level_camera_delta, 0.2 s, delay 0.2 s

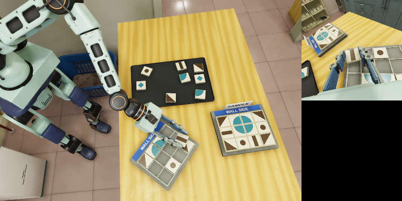R 44 792 221, 75 56 -34, -42 0 -91, 44. Base. Camera 880, -8 90 44, 100 9 0

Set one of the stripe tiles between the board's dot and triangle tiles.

R493518451499523500492
